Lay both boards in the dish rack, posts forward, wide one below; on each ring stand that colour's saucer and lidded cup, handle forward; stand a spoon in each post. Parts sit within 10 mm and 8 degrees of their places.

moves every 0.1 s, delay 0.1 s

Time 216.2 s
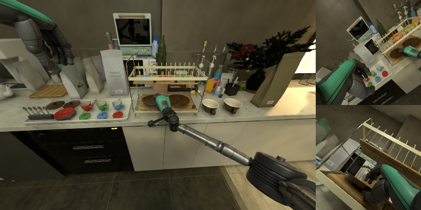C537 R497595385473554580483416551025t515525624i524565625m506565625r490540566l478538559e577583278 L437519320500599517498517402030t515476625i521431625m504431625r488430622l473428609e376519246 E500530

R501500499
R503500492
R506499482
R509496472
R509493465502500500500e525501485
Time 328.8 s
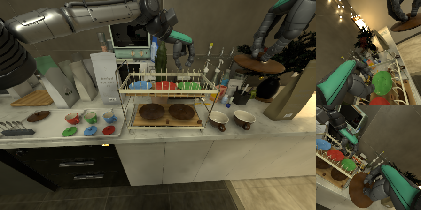C537 R562513318501598517501483598009t515534625i523556625m507559626r490543556l478541551e622519248 L527530361524596511413526459023t515472625i523434626m506434625r490460566l479461560e436506291 E500530

B511480502
hold
L490496496500500499500
hold
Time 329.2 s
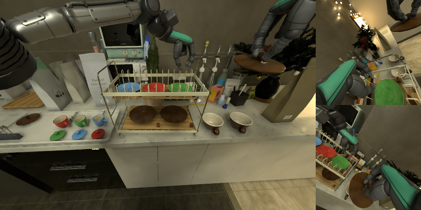C537 R562515318499599516501484599009t515534625i523557625m507559626r490543556l478541551e618519245 L527531360522597510412524459023t515472625i523434626m506434625r490460566l479461560e432506289 E500530

L496498497
hold
hold
hold
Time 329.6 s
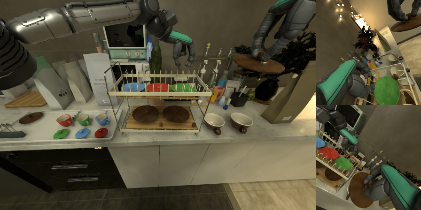C537 R562514318500599517501483599009t515534625i523557625m507559626r490543556l478541551e621519248 L527530361524597510412526459023t515472625i523434626m506434625r490460566l479461560e435506291 E500530

hold
hold
hold
R504511509499500500500 L486498493500495500500
